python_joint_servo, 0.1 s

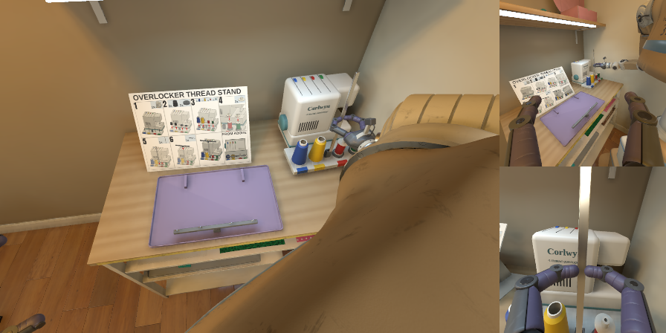R joints -24 10 65 85 -28 16 108, 235 -711 235, 83 -56 -4, -56 -83 3, 6, tips 0 -13 129, 0 10 130. L joints 27 44 -20 108 -62 29 134, 346 111 392, 1 -99 -14, -100 -1 -2, 126, tips 0 75 146, 0 -74 147. Torso joints 661. Base. Head -48 52. Camera 63 -57 724, 41 -46 -79, -74 -67 0
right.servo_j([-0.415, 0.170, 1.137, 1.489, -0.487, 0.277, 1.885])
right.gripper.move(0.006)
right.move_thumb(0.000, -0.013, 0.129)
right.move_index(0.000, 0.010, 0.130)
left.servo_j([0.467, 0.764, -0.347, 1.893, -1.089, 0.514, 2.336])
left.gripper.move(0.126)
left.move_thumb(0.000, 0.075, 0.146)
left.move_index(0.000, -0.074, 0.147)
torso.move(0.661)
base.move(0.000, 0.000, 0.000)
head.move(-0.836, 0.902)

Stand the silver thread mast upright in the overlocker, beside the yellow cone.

right.servo_j([-0.382, 0.172, 1.143, 1.437, -0.469, 0.326, 1.878])
right.gripper.move(0.000)
right.move_thumb(0.000, -0.002, 0.122)
right.move_index(0.000, -0.008, 0.118)
left.servo_j([0.466, 0.765, -0.347, 1.894, -1.088, 0.514, 2.336])
